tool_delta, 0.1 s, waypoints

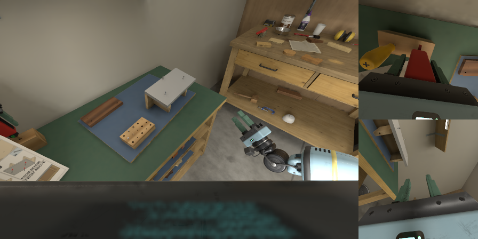R 249 429 375, -51 -19 84, 9 -98 -17, 40. L -705 430 318, -2 100 -1, 71 2 70, 63. Base. Head 0 50. Camera 583, 0 77 64, 100 0 0

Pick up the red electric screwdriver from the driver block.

R501500500499500501500 L500500502500500500458 B500500500
